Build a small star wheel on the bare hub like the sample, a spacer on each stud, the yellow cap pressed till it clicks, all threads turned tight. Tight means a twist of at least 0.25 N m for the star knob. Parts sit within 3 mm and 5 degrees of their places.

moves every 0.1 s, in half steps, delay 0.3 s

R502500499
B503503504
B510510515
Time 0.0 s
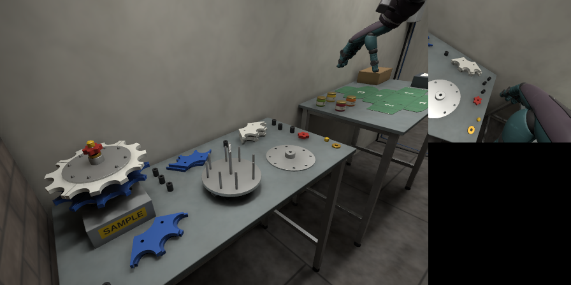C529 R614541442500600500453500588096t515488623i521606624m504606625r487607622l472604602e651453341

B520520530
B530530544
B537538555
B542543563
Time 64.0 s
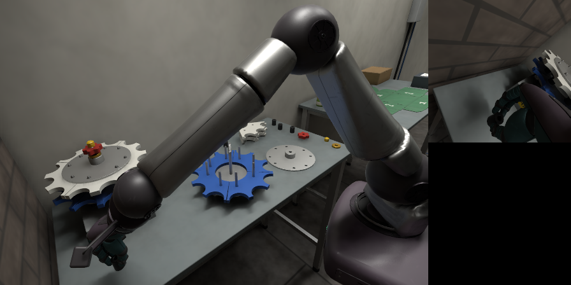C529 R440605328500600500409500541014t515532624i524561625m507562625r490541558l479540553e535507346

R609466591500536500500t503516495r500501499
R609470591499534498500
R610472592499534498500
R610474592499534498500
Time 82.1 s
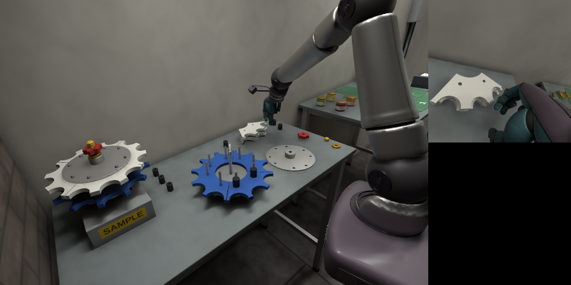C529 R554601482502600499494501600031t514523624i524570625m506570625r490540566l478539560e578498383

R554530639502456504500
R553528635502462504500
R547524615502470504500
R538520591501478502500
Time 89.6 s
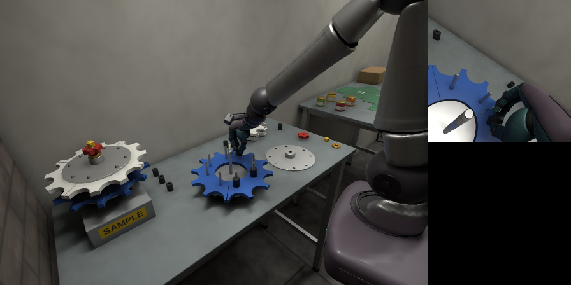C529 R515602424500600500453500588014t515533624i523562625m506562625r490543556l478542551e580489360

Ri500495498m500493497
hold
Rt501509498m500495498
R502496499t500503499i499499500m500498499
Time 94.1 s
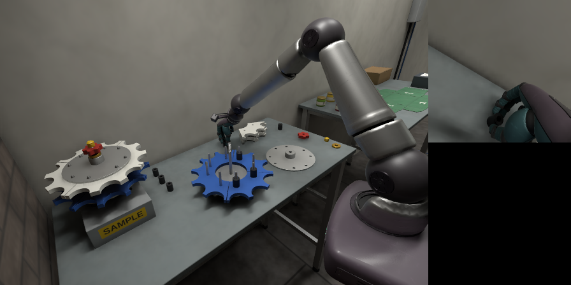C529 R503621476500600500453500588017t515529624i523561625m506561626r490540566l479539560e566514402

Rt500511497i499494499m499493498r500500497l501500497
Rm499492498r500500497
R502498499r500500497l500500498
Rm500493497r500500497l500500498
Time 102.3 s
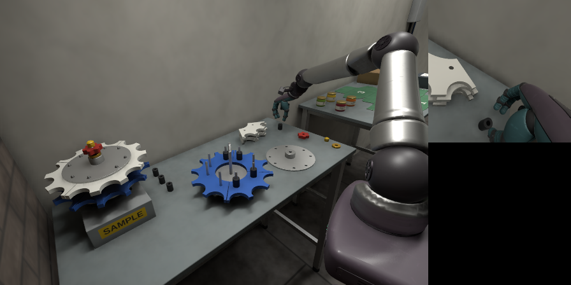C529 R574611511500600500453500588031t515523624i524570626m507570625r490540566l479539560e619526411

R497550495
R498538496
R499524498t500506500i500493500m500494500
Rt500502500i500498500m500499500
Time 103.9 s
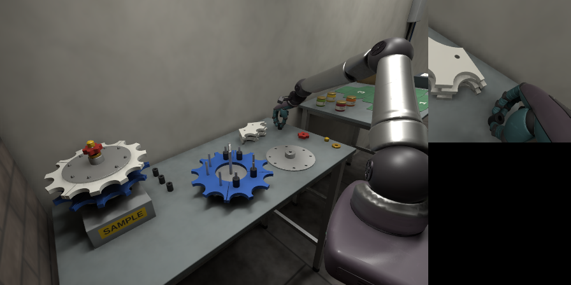C529 R573620510500600500453500588013t516533624i524560625m506563625r490540563l479539557e619530413

R475418445500486500500
R460416415500480500500r500501497l500500498
R449424391500476500500
R442438377500474500500e517434427
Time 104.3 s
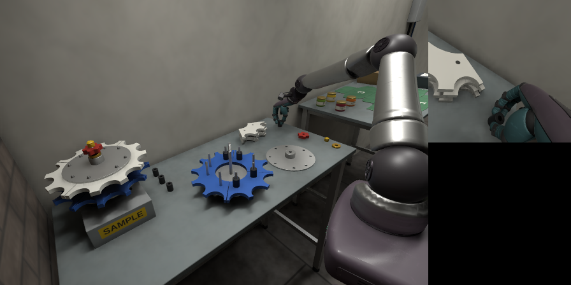C529 R573615509500600500452500587013t516533624i524560625m505563625r490540560l479539554e619527412

R438448370500472500500r499501498l500501499e515442428
R436456366500472500500e513448429
R435462365500472500500
R435468365500472500500r500502499l500501499
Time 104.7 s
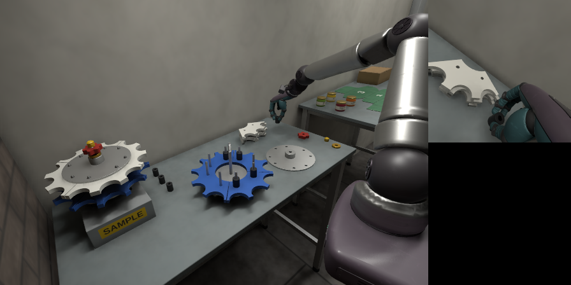C529 R565603492500600500441500581013t516533624i524560625m505563625r490541557l479540552e621516402

R434472363498472501500
R435474365497472499500
R434474363497472499500
R437476364500472500500
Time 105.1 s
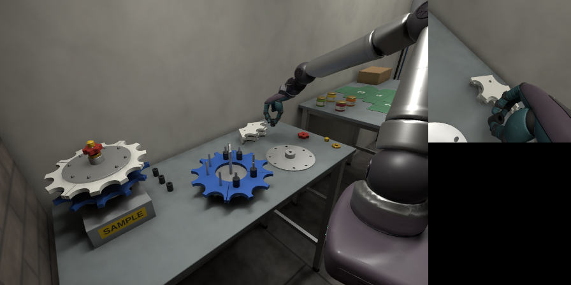C529 R554597471500600501429499570013t516533624i524560625m505563625r490543556l478541551e622508390

R437476364500472500500
R437478364498474501500e500476445
R435480365498474501500
R434484363498474501500
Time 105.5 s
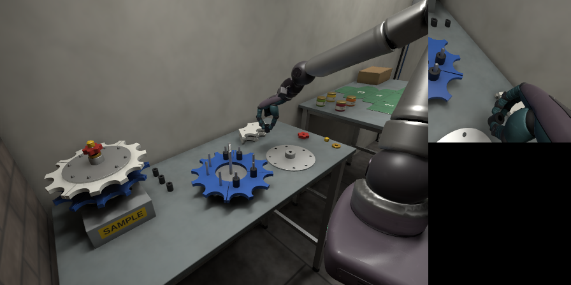C529 R544593449500600501419500559013t516533624i524560625m505563625r490543556l478541551e621501379

R435486365498474501500t499514495m501491496
R441490375498478501500
R451496394498482501500
R465500423
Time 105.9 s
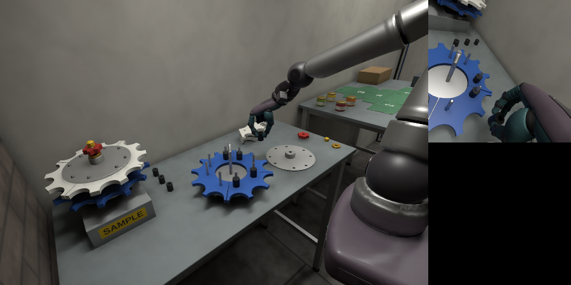C529 R533590428500600500411500546013t516533624i524560625m505563625r490543556l478541551e621497370

R480502456500494500500
hold
hold
Rt502515496i498494498
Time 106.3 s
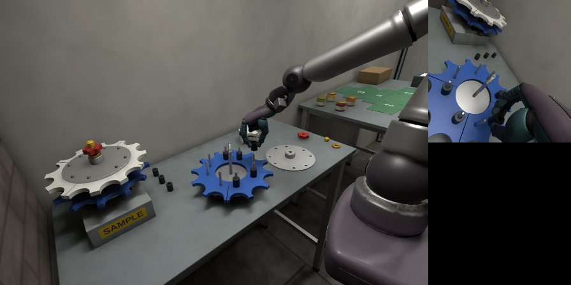C529 R526589412500600500407500538013t515533624i524559625m507563625r490543556l478541551e619495364

hold
hold
Rt501512496i499496498m499492497
Rt500510497i499497499m499494498
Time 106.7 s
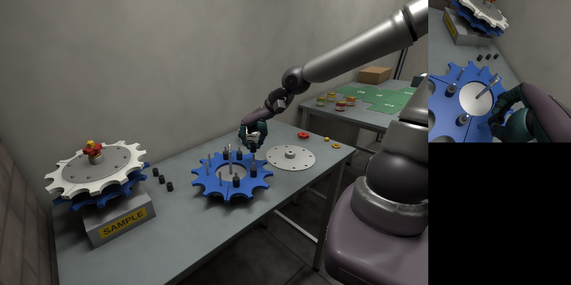C529 R525589410500600500407500537013t515533624i524559625m507563625r490543556l478541551e618494363

R501500502
Rm500493497
hold
hold
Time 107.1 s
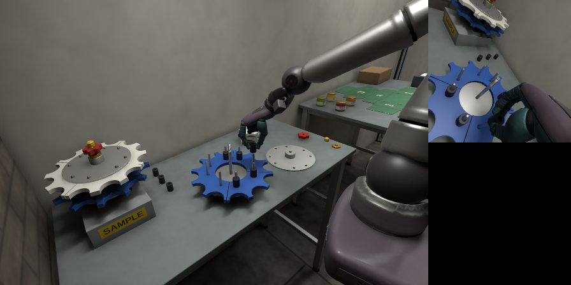C529 R525589410500600500407500537014t515533624i523560625m506563625r490543556l478541551e618494363

R503506496
R502514495498500501500
R502524495
R503532496
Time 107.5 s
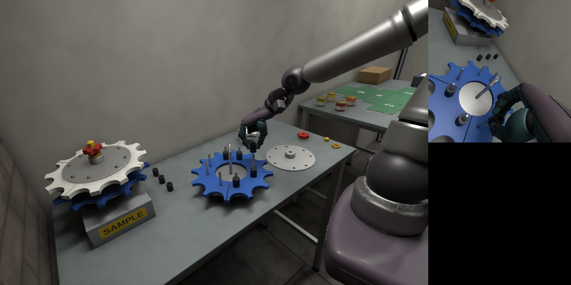C529 R525589410500600500407500537014t515533624i523560625m506563625r490543556l478541551e618494364

R502548499
R502562499
R502568499
R502562499
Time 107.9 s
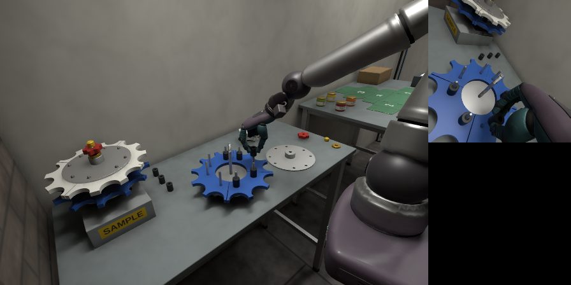C529 R525593410500600499407500537014t515533624i523560625m506563625r490543556l478541551e617494365

R500540500t500511497
Rt500510497
R502506499
hold
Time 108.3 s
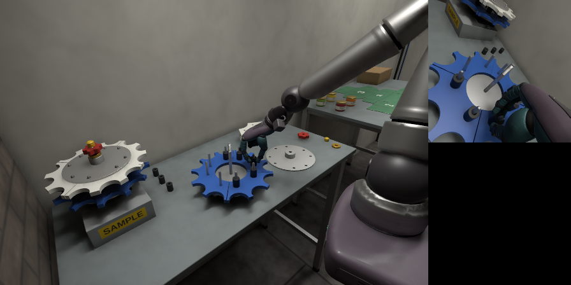C529 R525604410500600499407500537014t515532624i523560625m506563625r490543556l478541551e613495372

R502500499
hold
Rt500505499i500498500m500497499
R500498500t500501500i500500501m500499500
R500496500t500498500i500502500m500502500
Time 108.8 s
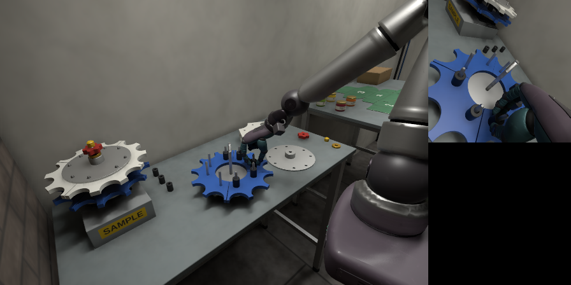C529 R525605410500600499407500537014t515532624i523560625m506563625r490543556l478541551e612495373

Rt500496500i500504500m500504500
R502486499t500493500i500509500m500507500r500499502l500499501
R502464499i500508500r500496504l501498505
R496432502m500503500r500499505
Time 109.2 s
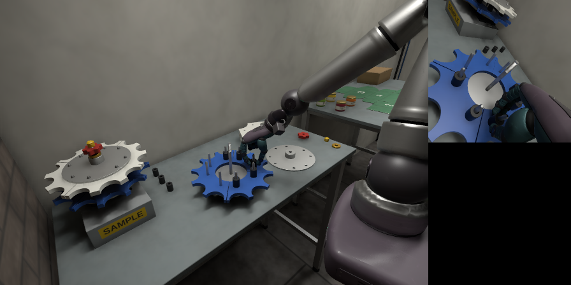C529 R525605410500600499407500537017t515530624i523561626m506564625r490543556l478541551e611495373

R488402507500498500500r500499503
R466398521500496500500r500501504l500500502
R439420538500492500500l500500502
R413454554500492500500r500501503e452508567
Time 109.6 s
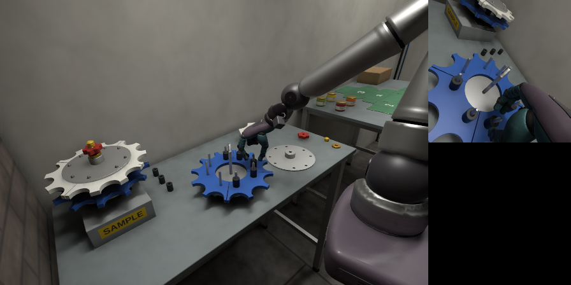C529 R525599410500600500407500537030t515524624i523569625m506570625r490541560l479539555e614495370

R394488565500490500500r500500502l500500502e432520601
R386514567500490500500e419532615
R381532565500490500500r500499501l500500502e409540616
R377542558500492500500r500499501l501500501e400548609
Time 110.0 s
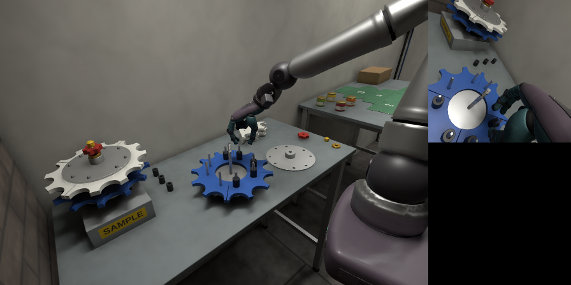C529 R515586416500600500406500534031t515524624i523570625m506570625r490542564l478539557e613494370

R372546550503492501500
R369548540503492501500r500499501
R366546526503490501500r500500501
R365546515503490501500
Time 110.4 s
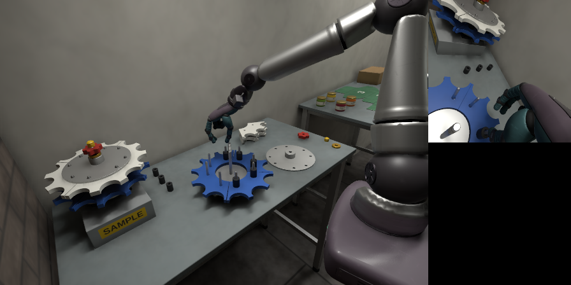C529 R496591426500600499404500529031t515524624i523570625m506570625r490541565l479539559e599500389

R364544502501490502500
R362544494501492502500
R363542488501492502500
R363542486503492501500
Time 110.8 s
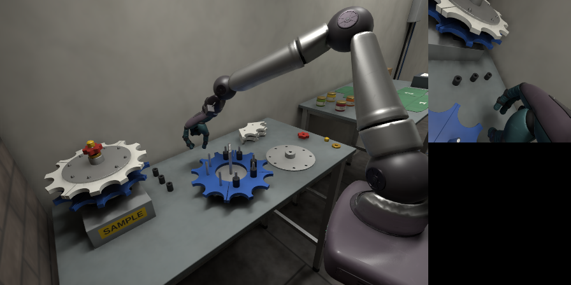C529 R475598431500600499403501524031t515524624i523570625m506570625r490540566l479539559e581509401

R363540491503492501500
R367538495
R386530501501496502500
R415522503
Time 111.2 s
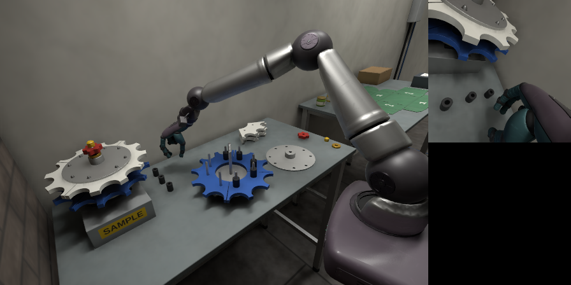C529 R452605429500600499402501519031t515524624i523570625m506570625r490540566l479539559e562520406

R450510505501498502500
hold
hold
hold
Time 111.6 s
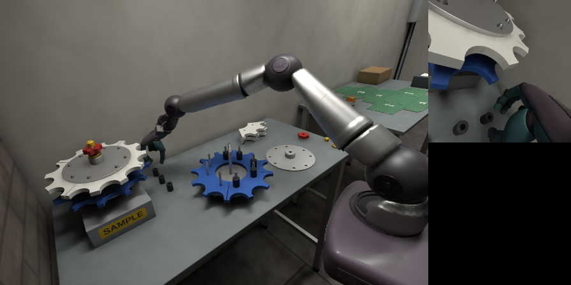C529 R434610429501600500401501517031t515524624i523570625m506570625r490540566l479539559e545532406

R502498499
hold
hold
hold
R504498500
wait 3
R503516496
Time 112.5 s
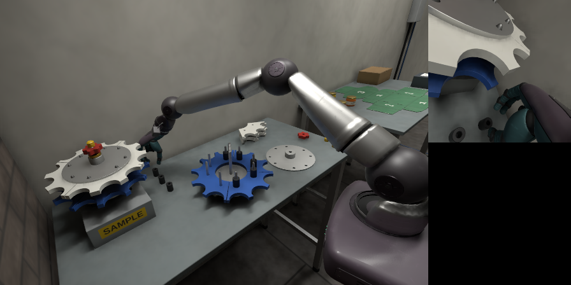C529 R432611430500600500401500516031t515524624i523570625m506570625r490540566l479539559e543535405

R503534496e496520509
R503550496
R501552497
R502540499
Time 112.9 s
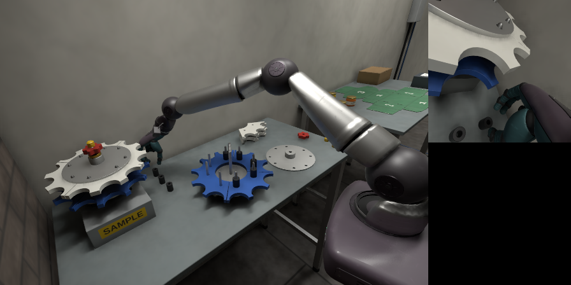C529 R433612430500600500401500516031t515524624i523570625m506570625r490540566l479539559e543535406

R502526499t500506500i500494500m500494500
Rt500502500i500498500m500499500
Rt500508498i500496499m500497499r500500499l500500499
R502498499t500505500i500495500m500495500r499500500l500500501
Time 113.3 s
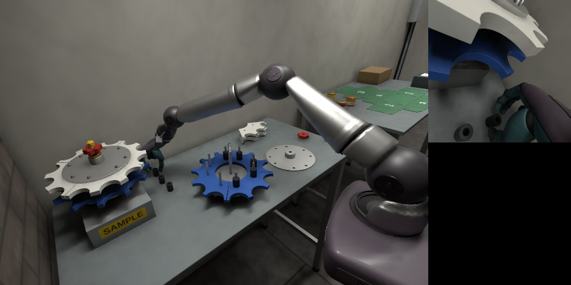C529 R433620429500600500401500516031t515524624i523569625m506570625r490540566l479539559e542539407

Rt500504500i500496500m500496500r499500500
Ri500496501m500496501r500500501l500500501
Ri500499500m500499500
Rt501508498i500496499m500497499r500500498l500500498
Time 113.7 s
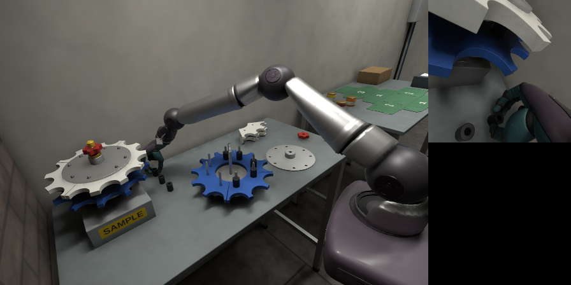C529 R433621429500600500401500516018t515531624i523564625m506565625r490540566l479539559e542539407

Rt501515495i499494497m500494497r500500497l501500497
Rt501516494i499493497m500493496
Rt501516495i499491498m499491497r500500497l501501497
R504486500i499491498r500500497
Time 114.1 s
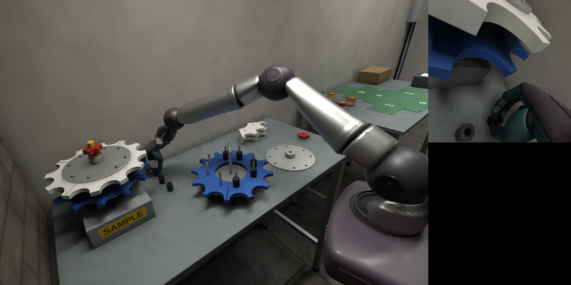C529 R433620429500600500401500516016t515532624i524562626m506563625r490540565l478539559e542539407

R504464500l500500498
R519434497r500500497l500500498
R540406490
R568394483i498492497r500501497l500501498
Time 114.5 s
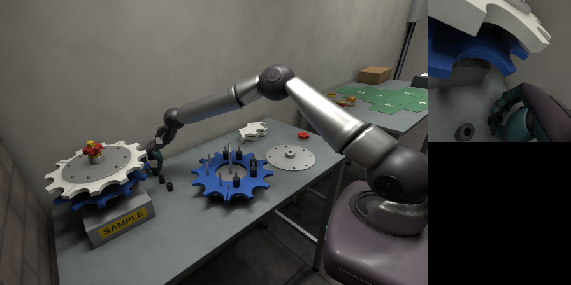C529 R433620429500600500401500516013t516533624i524561626m506562625r490540562l479540556e542539407

R595400478
R614416474r500501498l500501498
R625430470e616412482
R633442468
